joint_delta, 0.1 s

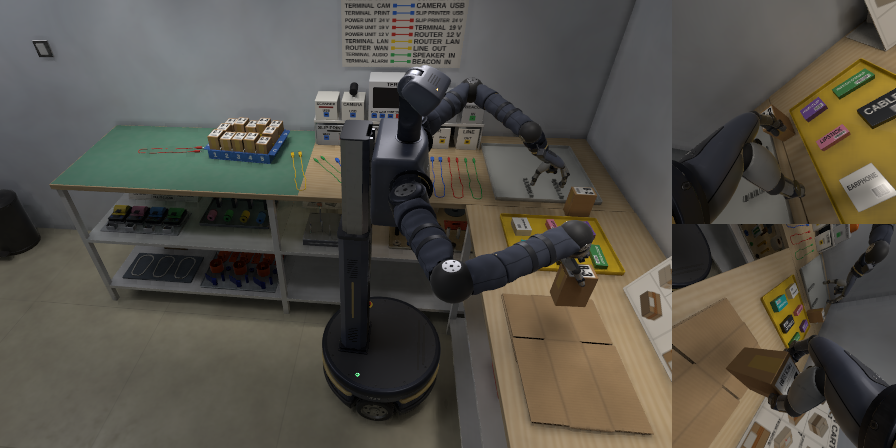R joints 109 75 -99 106 113 -62 -79, 520 -316 236, 51 -11 -86, -9 98 -18, 49, tips 15 15 124, 24 80 125, 6 78 125, -10 42 56, -22 42 51. L joints 108 54 -111 112 63 -64 70, 568 230 175, 0 0 -100, -100 -7 0, 86, tips 15 4 124, 24 -97 125, 6 -97 126, -10 -40 66, -21 -40 59. Torso joints 679. Base. Camera 54 -1242 1091, -15 77 -62, 99 17 -3

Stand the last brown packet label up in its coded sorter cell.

R501497501502498500505485t502525495i499487498m499487496r500499501l500500500 L500505500503499501499501t500500500i500500500m500500500r500500500l500500499 B500500492
